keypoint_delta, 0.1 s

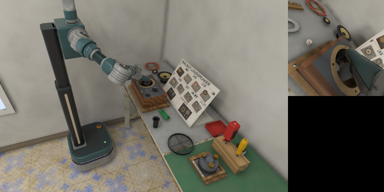R 28 856 1194, 6 100 -5, 79 -1 61, 20, tips 15 29 124, 23 64 125, 3 65 124, -10 43 56, -22 42 51. Base. Camera 898, 2 62 79, 100 -3 0

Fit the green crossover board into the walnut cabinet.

R499501499512500510489500492t506537483i498480492m502480491r500500500l501499501 B500500500
